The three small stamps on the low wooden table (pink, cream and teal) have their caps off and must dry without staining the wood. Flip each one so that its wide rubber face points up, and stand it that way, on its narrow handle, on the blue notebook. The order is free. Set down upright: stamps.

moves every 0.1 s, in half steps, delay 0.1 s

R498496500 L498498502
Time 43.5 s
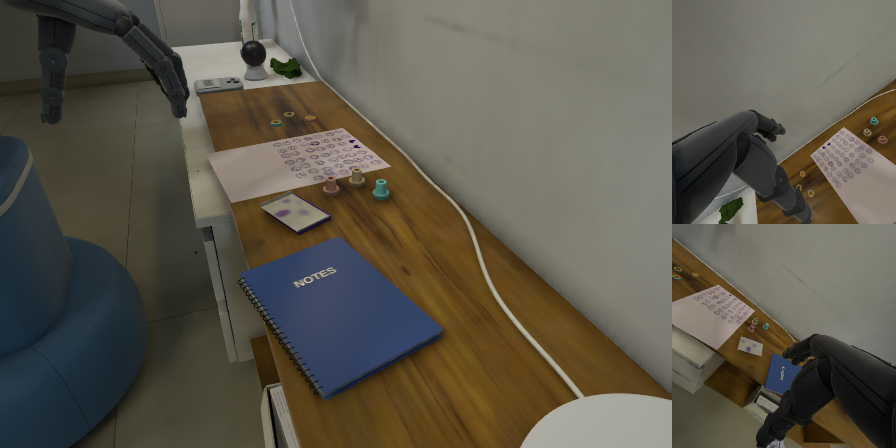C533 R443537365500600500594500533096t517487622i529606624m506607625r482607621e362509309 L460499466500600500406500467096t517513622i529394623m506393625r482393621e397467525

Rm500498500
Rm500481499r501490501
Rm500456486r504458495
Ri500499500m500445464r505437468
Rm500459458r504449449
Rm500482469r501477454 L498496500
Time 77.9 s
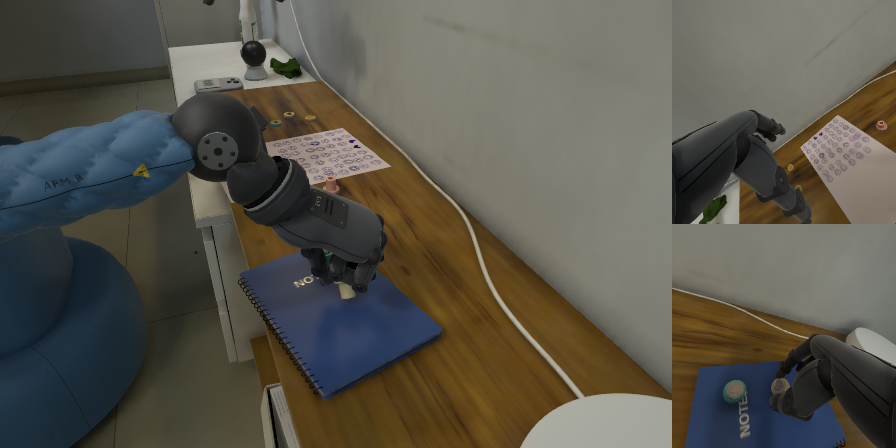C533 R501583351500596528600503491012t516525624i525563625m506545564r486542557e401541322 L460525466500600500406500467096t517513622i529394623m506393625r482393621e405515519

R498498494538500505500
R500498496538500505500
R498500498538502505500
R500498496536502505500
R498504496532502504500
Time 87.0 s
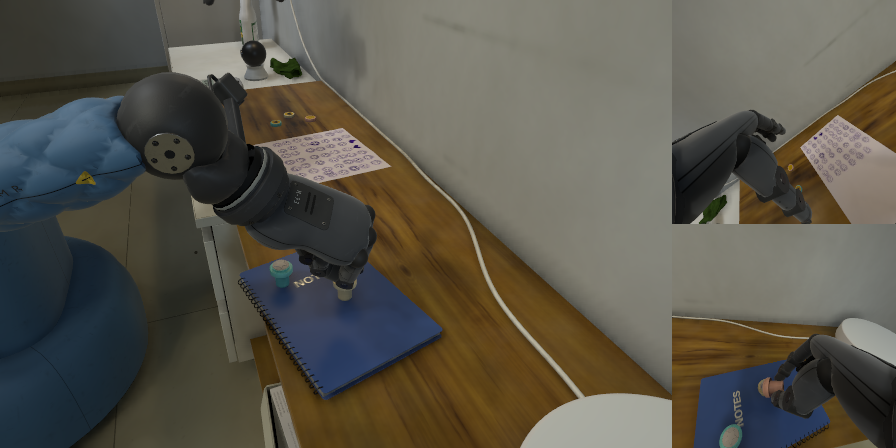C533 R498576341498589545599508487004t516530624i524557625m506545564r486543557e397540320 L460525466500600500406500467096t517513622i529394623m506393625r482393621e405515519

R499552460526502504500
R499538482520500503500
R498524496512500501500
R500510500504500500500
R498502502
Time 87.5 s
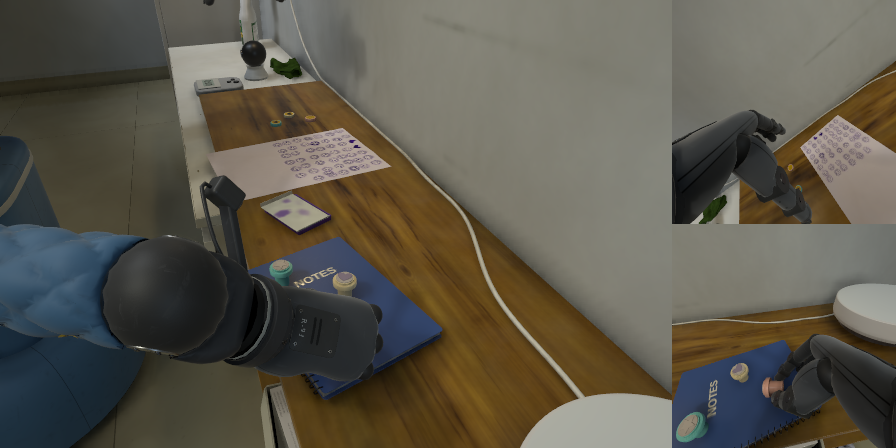C533 R498587334497579562598513488004t516530624i524557625m506545564r486543557e401541322 L460525466500600500406500467096t517513622i529394623m506393625r482393621e405515519

R498500502
hold
hold
Rt502507499i500494498
Rt501502499i500498499
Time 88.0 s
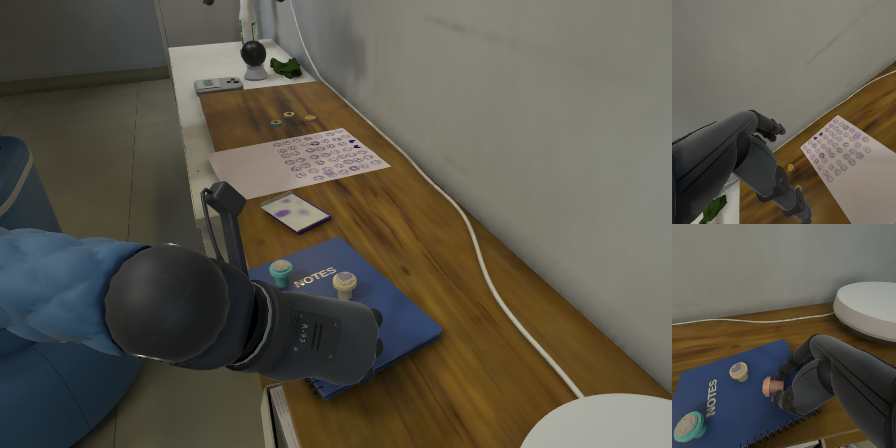C533 R498587333496579561598513488004t517530624i524557625m506545564r486543557e401541322 L460525466500600500406500467096t517513622i529394623m506393625r482393621e405515519

R498498502498500500500t500499500i500501500
R498496504494500500500t500499500i500501500
R498492506486500497500t500498500i500502500
R498492506480500497500t500498500i500502500
R498492506474500496500t500495500i501507500m500500502r500499501
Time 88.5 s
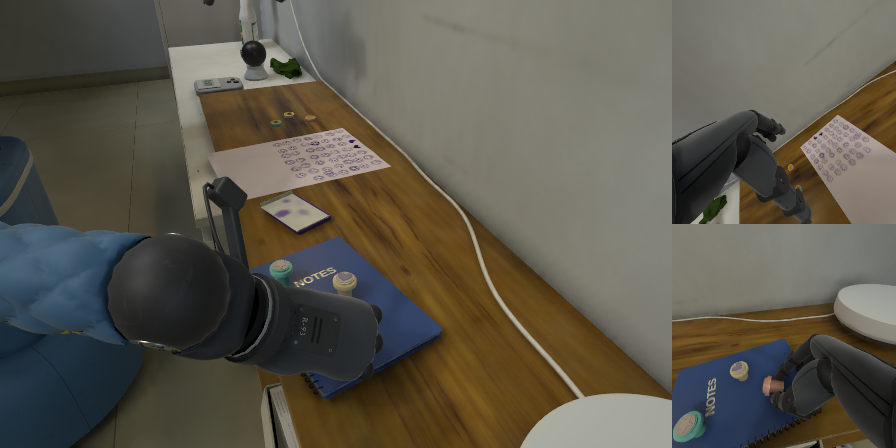C533 R498587334497583556599512488008t517528624i525559625m506545564r486543557e399541322 L460525466500600500406500467096t517513622i529394623m506393625r482393621e405515519

R497490508470500494500t500490500i501512500m500499506r500499505
R495490510472500494500t500490500i501513500m500500506r500499505
R497492508478500494500t500495500m500500506r500499505
R498496504488500497500m500500505r500499505
R498496502496500500500m500500504r500499504
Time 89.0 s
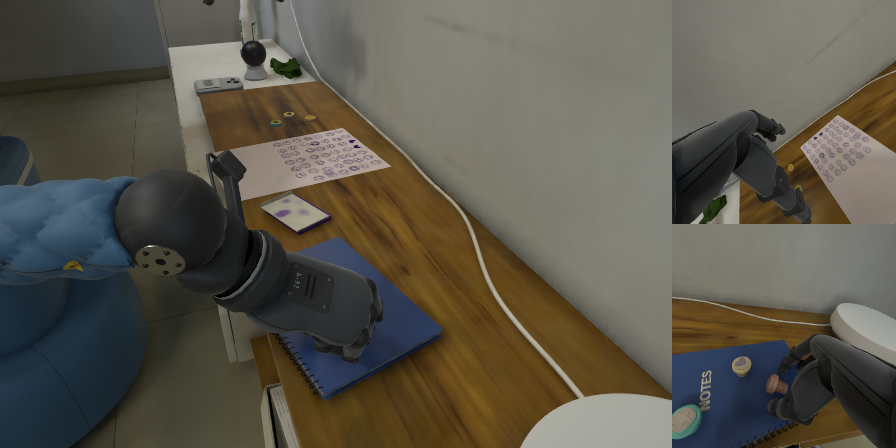C533 R498587335501594535599504486025t516518624i526574625m506544571r487541563e396541321 L460525466500600500406500467096t517513622i529394623m506393625r482393621e405515519

Rm500500503r500499503
hold
hold
hold
R500494502492500499500
R498494506482500499500
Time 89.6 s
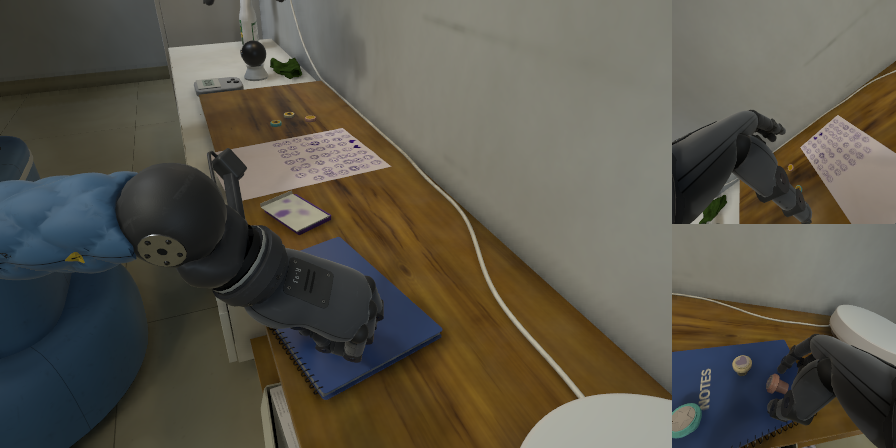C533 R498587335501595532599504485025t516518624i526574625m506544575r487540566e396541321 L460525466500600500406500467096t517513622i529394623m506393625r482393621e405515519

R497494510472500498500
R497496510466500498500
R497494512464502497500
R497494512464502497500
R499494512464502497500
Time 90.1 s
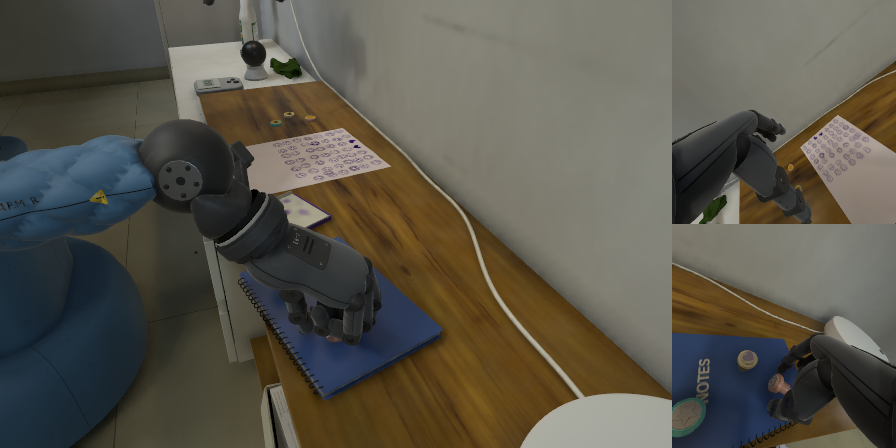C533 R498586337502600503599498484025t516518624i526574625m506544575r487540566e396543323 L460525466500600500406500467096t517513622i529394623m506393625r482393621e405515519

R499496510464502499500
R497496512464502499500
R497496512464502497500
R497496512464502497500
R499496512464502499500
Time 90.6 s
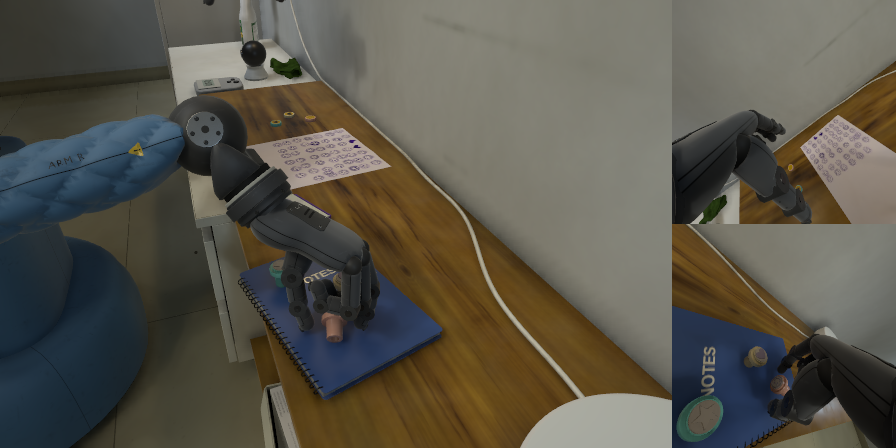C533 R498586338503595469598491484025t516518624i526574625m506544575r487540566e399546328 L460525466500600500406500467096t517513622i529394623m506393625r482393621e405515519

R499498510470502500500
R500498506476502498500
R498496504
hold
R498496500500500500500
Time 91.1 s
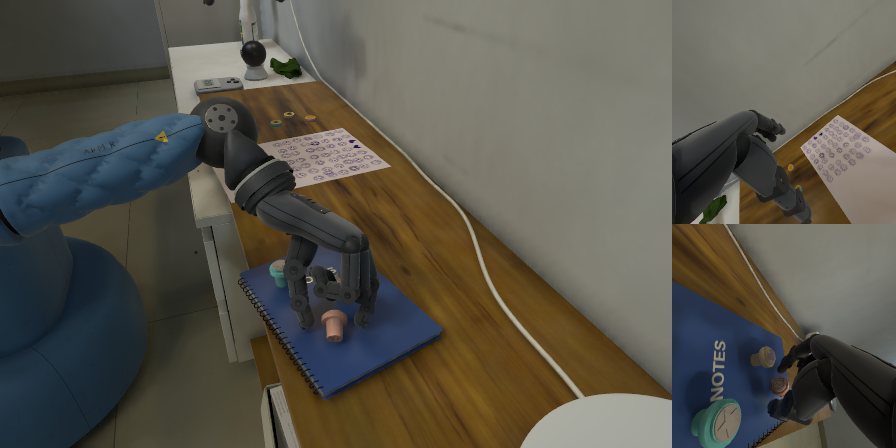C533 R498586339503588453598488484025t516518624i526574625m506544575r487540566e401547332 L460525466500600500406500467096t517513622i529394623m506393625r482393621e405515519

hold
Rt500504500i499496500
Rt500506500i499494500
Ri499494500
Rt500505500i499493500
Rt500505500i499493500
Rt500505500i499493500
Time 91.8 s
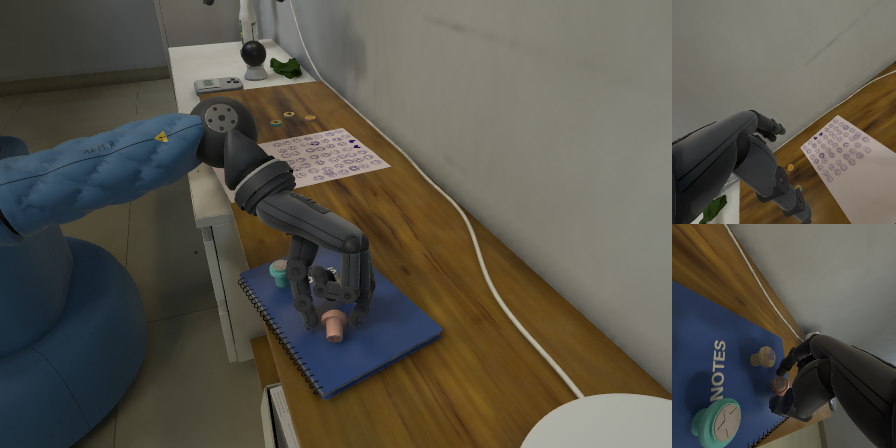C533 R498586339503588453598488484014t517524624i525566625m506544575r487540566e401547332 L460525466500600500406500467096t517513622i529394623m506393625r482393621e405515519

Rt501501499i500497499
Rt501505499i499494498m500500499r500500499
Rt501508498i499491497m500500497r500500497
R498490500510500501500t501509498
R498482498520500499500t501510498m500500497r500500497
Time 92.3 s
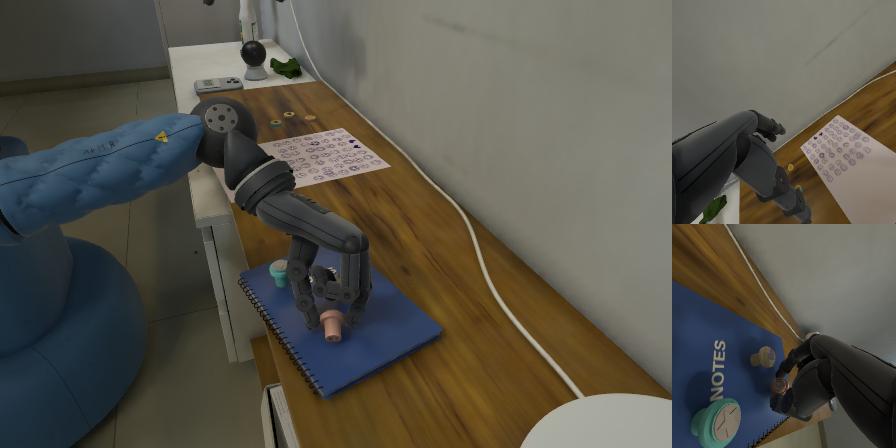C533 R498586339503589454598489484012t516525624i525563625m506544573r487540564e401547331 L460525466500600500406500467096t517513622i529394623m506393625r482393621e405515519

R498480494530500500500i499491497m500500497r500500497
R499484492534500500500t502509498m500500497r500500497
R499488492536498501500
R498492494538498501500m500500497r500500497
R498494494538500501500
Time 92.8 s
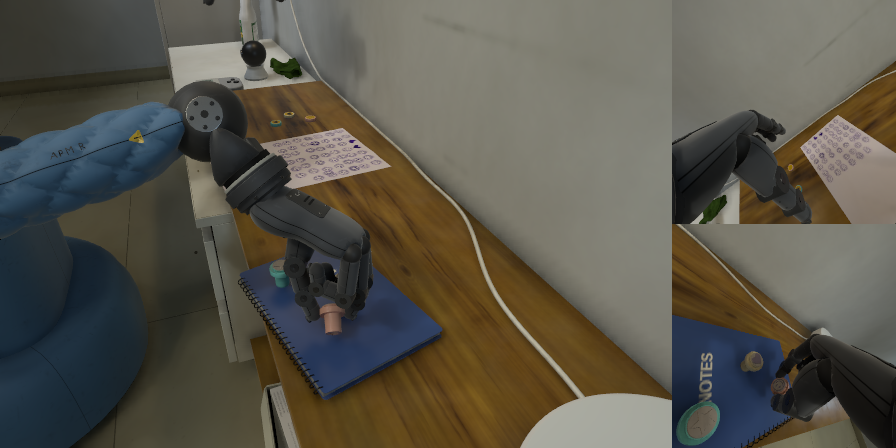C533 R498583338503598482598494482011t516526623i525563625m506544569r487540560e398545326 L460525466500600500406500467096t517513622i529394623m506393625r482393621e405515519

R499494492538500501500
R499496492538498501500m500500497r500501498
R498496494538500499500
R498496494538500499500
R496496494536500501500m500501499r500502499
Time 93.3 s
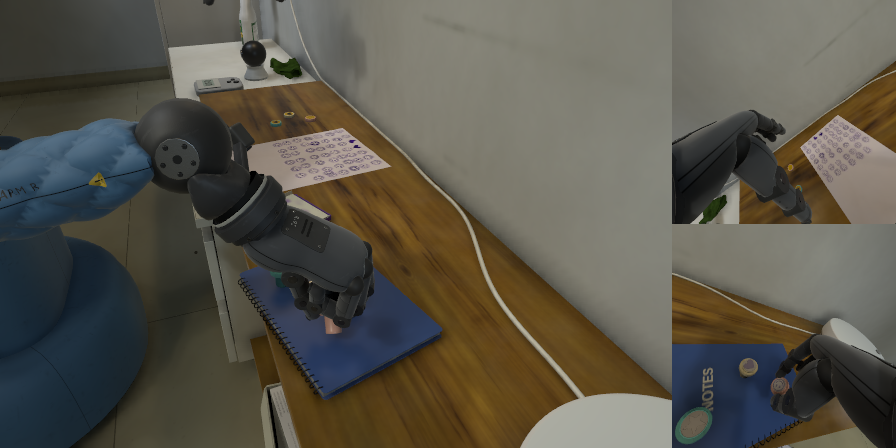C533 R498583338503598518598501482011t516526623i525563625m506544564r487541557e395543323 L460525466500600500406500467096t517513622i529394623m506393625r482393621e405515519

R498496494536500501500
R498498494538500501500
R498498494538500503500
R498498496538502503500
R498498496538502501500
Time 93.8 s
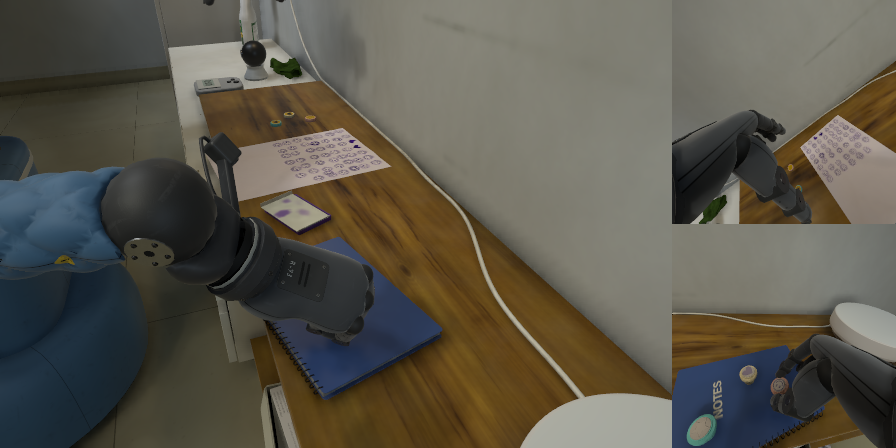C533 R498582337502586551598508483012t516526623i525563625m506545564r486543556e396543323 L460525466500600500406500467096t517513622i529394623m506393625r482393621e405515519

R498502498536502501500
R500506498528500502500
R498512500520500501500
R498510500512500501500
R498506500
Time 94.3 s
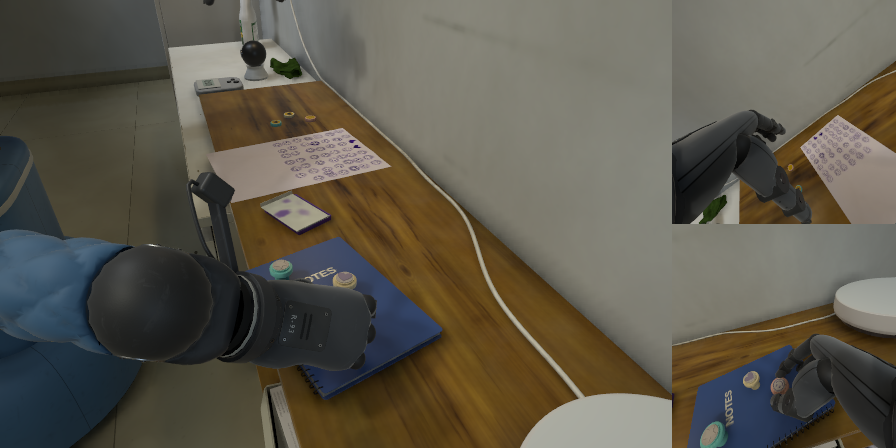C533 R498584337501569572598513485012t516526623i525563625m506545564r486543556e399544325 L460525466500600500406500467096t517513622i529394623m506393625r482393621e405515519

R498500500
hold
hold
Rt501504499i500496499
Rt499500500i500499500
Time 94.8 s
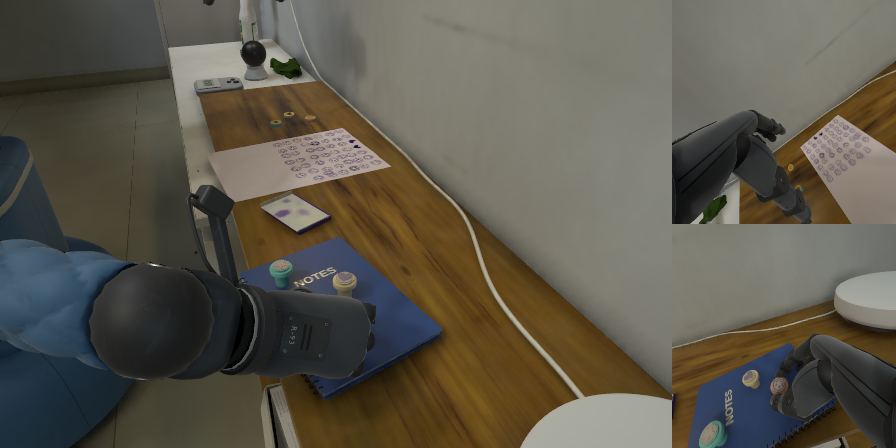C533 R498585337501569573598514486012t516526623i525563625m506545564r486543556e399544325 L460525466500600500406500467096t517513622i529394623m506393625r482393621e405515519

Rt500499500i500501500
R498498502t500498500i500501500
Rt500498500i500502500
Rt500497500i500503500
Rt500493500i501510500m500499504r500499504
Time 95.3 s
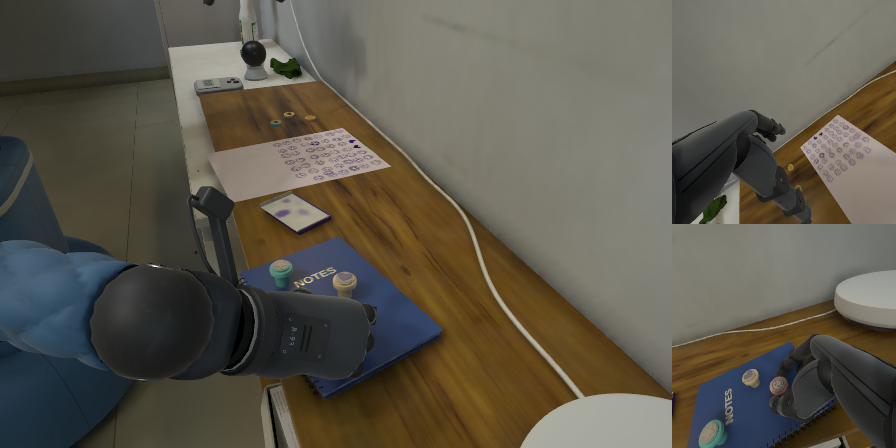C533 R498585337501569573598514486016t516523624i525566625m506545564r486543556e399544326 L460525466500600500406500467096t517513622i529394623m506393625r482393621e405515519

Rt500489500i501513500m500500506r500497506
Rt501492500m500500506r500497507
Rt501496500m500500506r500499505
Rm500499505r500500504
Rr500500503
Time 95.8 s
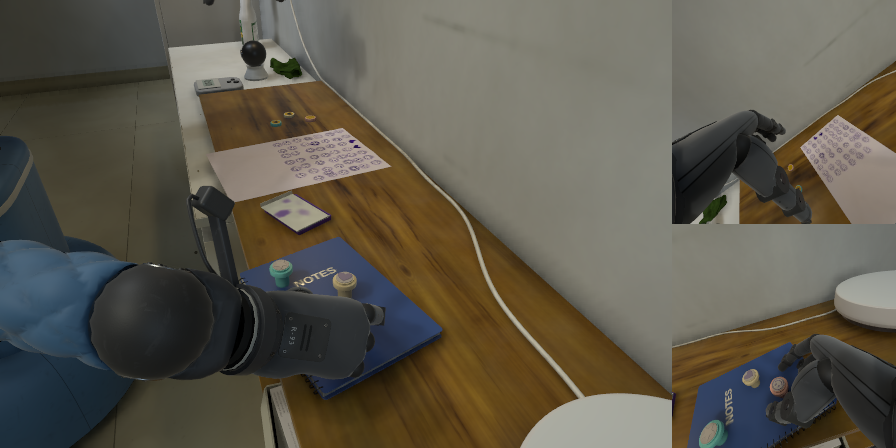C533 R498585337501569573598514486032t517513624i526579625m506544573r487540565e399544326 L460525466500600500406500467096t517513622i529394623m506393625r482393621e405515519

R498492500496500500500m500500502r500500502
R498486502492500497500
R498476502486500497500
R498466502478500496500
R492454503472500496500
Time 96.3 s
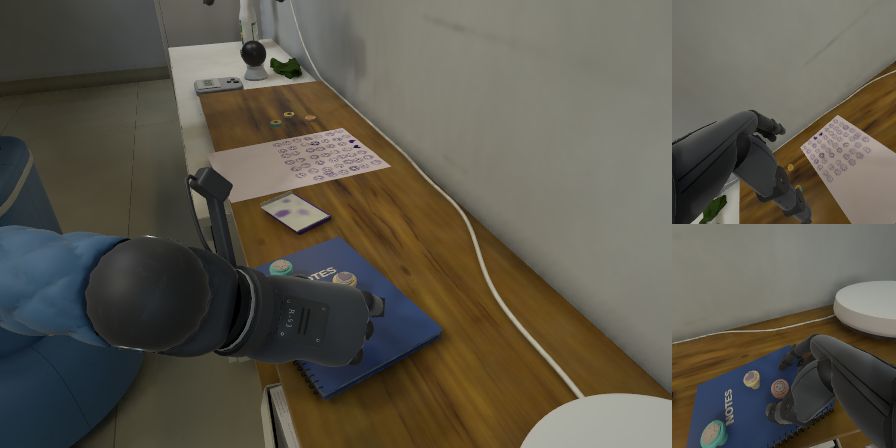C533 R498581337502576565598511484032t517513624i526579625m506544575r487540567e396543323 L460525466500600500406500467096t517513622i529394623m506393625r482393621e405515519

R482446505470500496500e473494484
R466440504470500494500
R450438502470500494500
R438436502470500496500
R432434501470500496500
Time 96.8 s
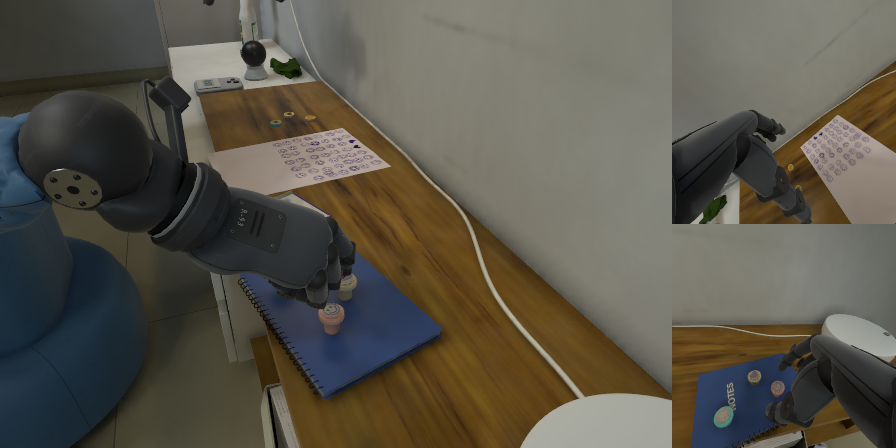C533 R487567337506591541598501482032t517513624i526579625m506544575r487540567e384540318 L460525466500600500406500467096t517513622i529394623m506393625r482393621e405515519

R432436501472500496500
R434440501474498496500
R446452502480498499500
R464466501486500499500
R480480501492500499500
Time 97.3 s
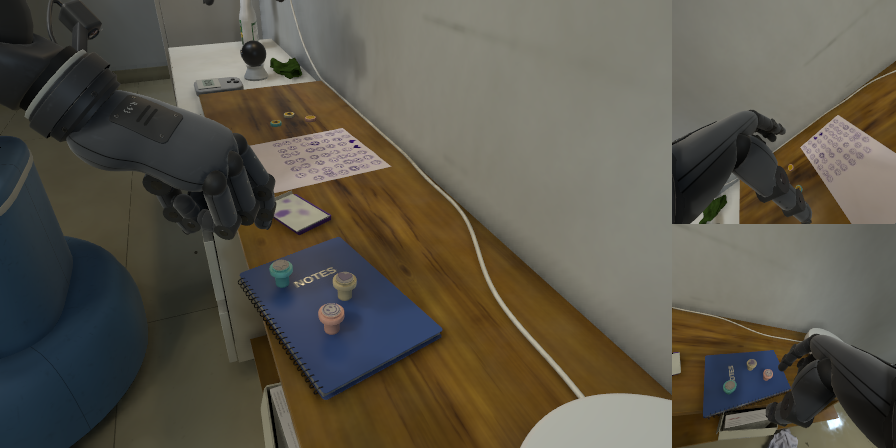C533 R473553337510597520598494482032t517513624i526579625m506544575r487540567e373537314 L460525466500600500406500467096t517513622i529394623m506393625r482393621e405515519

R490490501
hold
hold
hold
hold
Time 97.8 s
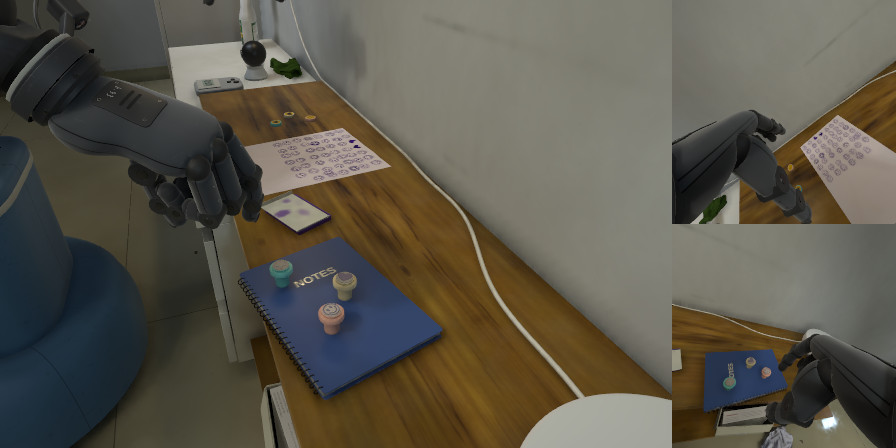C533 R472553337510598519598494483032t517513624i526579625m506544575r487540567e372536314 L460525466500600500406500467096t517513622i529394623m506393625r482393621e405515519

hold
hold
hold
hold
hold
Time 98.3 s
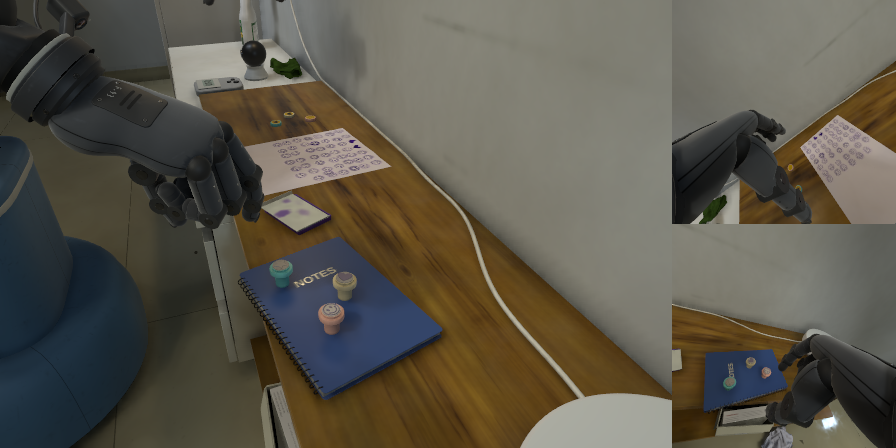C533 R472553337509598519598494483032t517513624i526579625m506544575r487540567e372536314 L460525466500600500406500467096t517513622i529394623m506393625r482393621e405515519

done
